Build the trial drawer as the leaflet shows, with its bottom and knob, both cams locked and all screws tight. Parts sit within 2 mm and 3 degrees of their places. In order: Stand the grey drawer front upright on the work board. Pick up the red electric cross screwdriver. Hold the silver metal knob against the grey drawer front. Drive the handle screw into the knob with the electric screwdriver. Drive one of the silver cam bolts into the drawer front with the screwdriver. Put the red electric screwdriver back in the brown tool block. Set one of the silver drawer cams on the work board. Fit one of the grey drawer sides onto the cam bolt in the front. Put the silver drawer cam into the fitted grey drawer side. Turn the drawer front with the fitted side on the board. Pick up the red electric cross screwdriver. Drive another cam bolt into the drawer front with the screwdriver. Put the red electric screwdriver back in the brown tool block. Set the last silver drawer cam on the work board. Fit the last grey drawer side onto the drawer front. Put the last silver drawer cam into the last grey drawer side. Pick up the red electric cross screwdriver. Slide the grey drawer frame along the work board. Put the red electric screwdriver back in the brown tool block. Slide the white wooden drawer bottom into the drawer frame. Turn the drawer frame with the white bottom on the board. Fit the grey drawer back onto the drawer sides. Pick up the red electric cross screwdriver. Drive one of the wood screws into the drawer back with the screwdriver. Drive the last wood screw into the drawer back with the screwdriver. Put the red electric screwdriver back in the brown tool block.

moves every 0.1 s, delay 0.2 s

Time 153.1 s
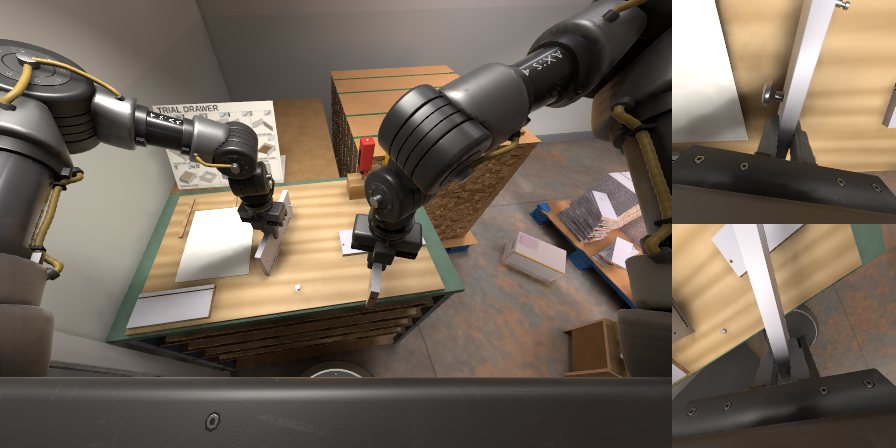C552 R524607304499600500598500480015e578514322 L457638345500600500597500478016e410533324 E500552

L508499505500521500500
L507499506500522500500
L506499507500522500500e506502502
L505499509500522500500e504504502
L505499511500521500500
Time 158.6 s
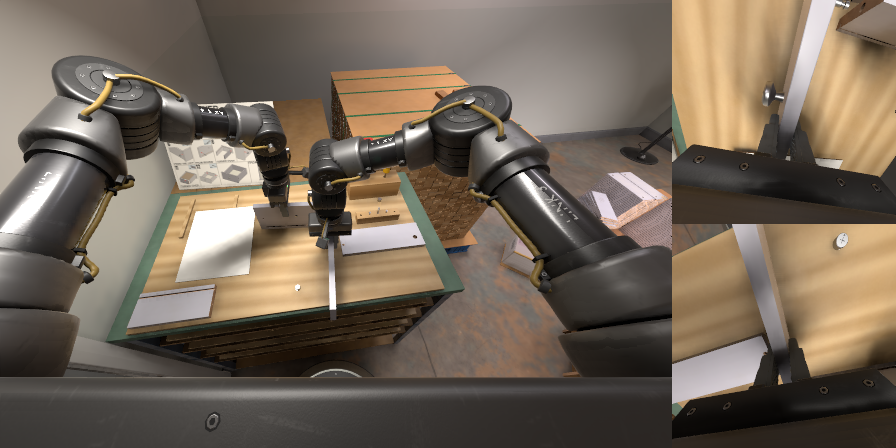C552 R499643340500600500400500496015e553547329 L463638368500600500505500400016e425538329 E500552

R498501508
R499501507
R500501505
hold
hold
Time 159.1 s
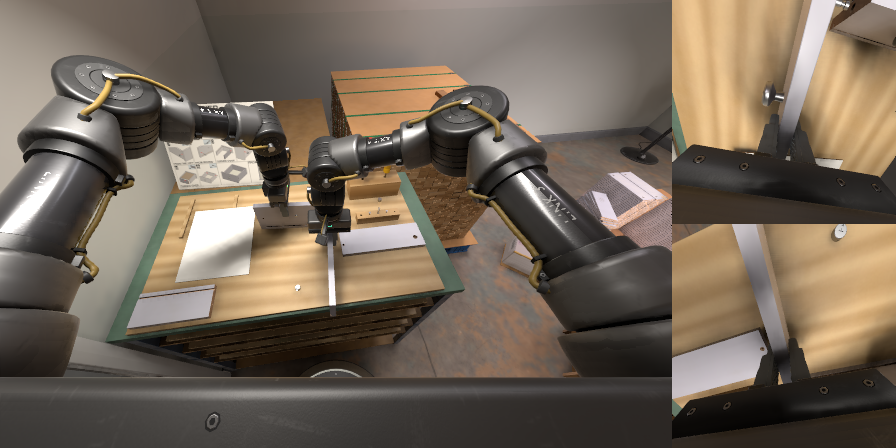C552 R498643343500600500400500495015e552547329 L463638368500600500505500400016e425538329 E500552

hold
R500501501
R500501502
R500501503
R500501504
R500501507
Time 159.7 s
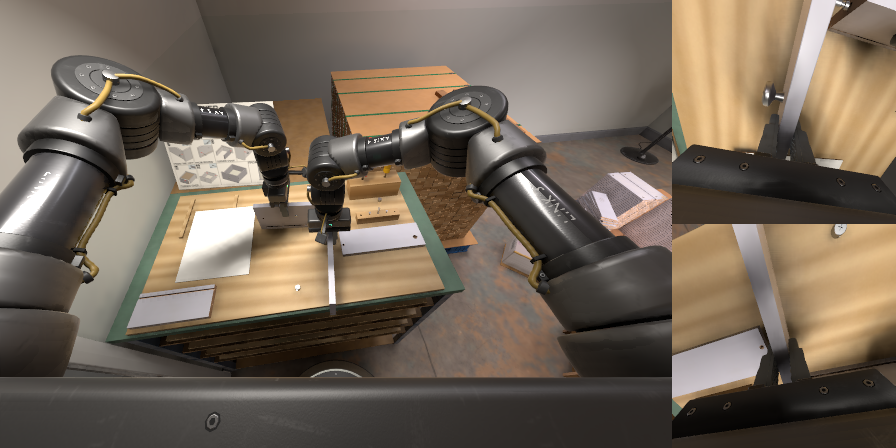C552 R498643343500600500400500495015e551547329 L463638368500600500506500400016e425538329 E500552

R500501508
R500501509
R500501510
R500501511
R499501510
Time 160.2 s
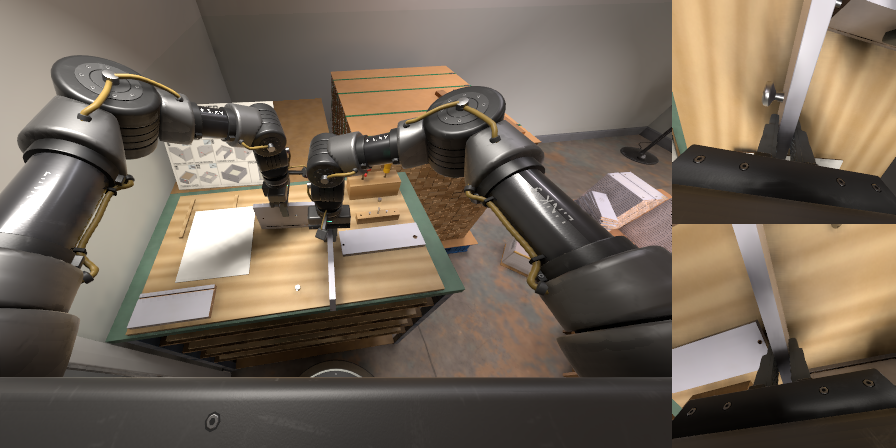C552 R498643347500600500400500495015e550547329 L463638368500600500506500400016e425538329 E500552

R499501508
R500501506
R500502505
R500502504
hold
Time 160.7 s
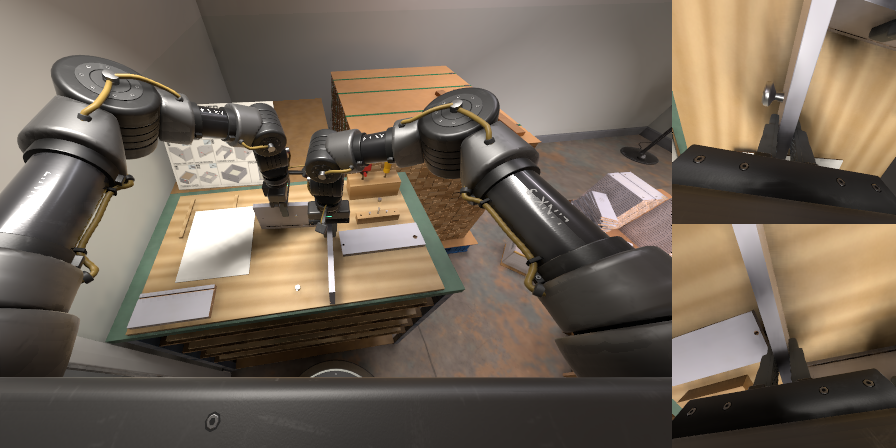C552 R498643350500600500400500495015e549547329 L463638368500600500506500400016e425538329 E500552

hold
R500502501
R500502500500500500510
R500502500500500500506
R501501499
hold
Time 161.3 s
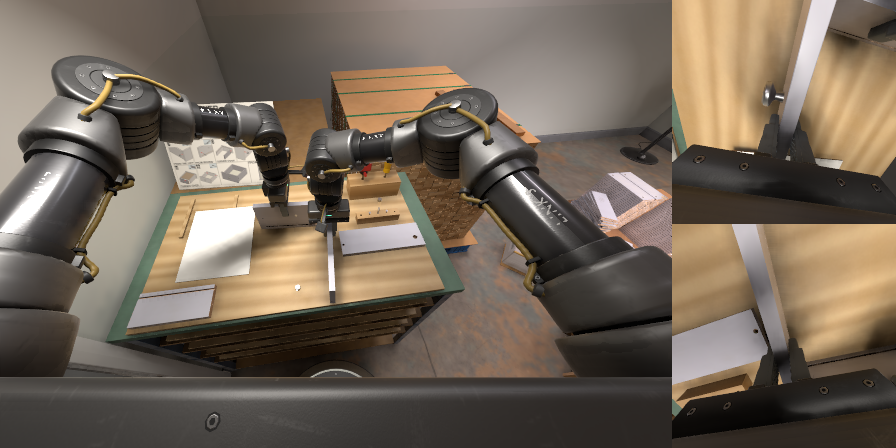C552 R498644351500600500400500495025e549548328 L463638368500600500506500400016e425538329 E500552

hold
hold
R500500500500500500519
hold
hold
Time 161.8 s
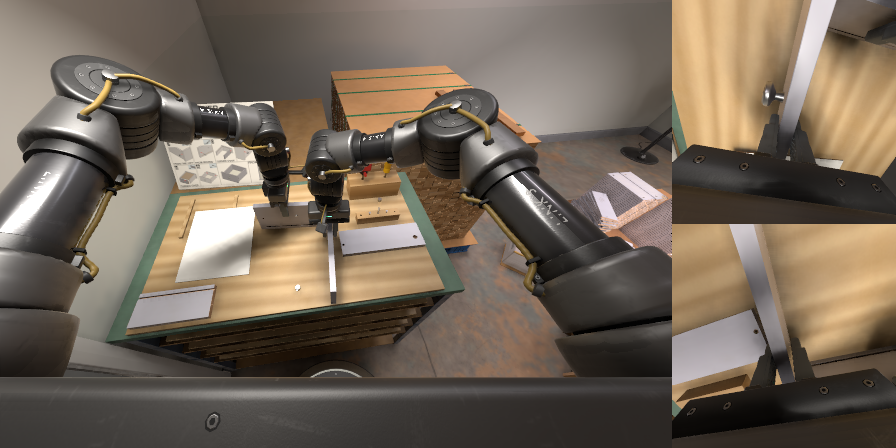C552 R498644351500600500400500495021e549547328 L463638368500600500506500400016e425538329 E500552

hold
R500498499
R500490499
R500479500
R500467500
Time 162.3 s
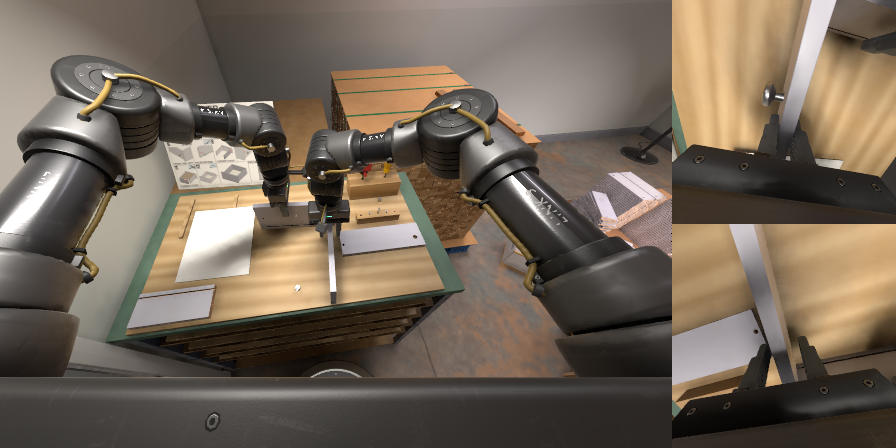C552 R498643350500600500400500495040e549547328 L463638368500600500506500400016e425538329 E500552

R499460499500502500492
R496457493499510501500
R493456488498520504500e510470497
R490462481497529506500e512473497
R488470478497534507500
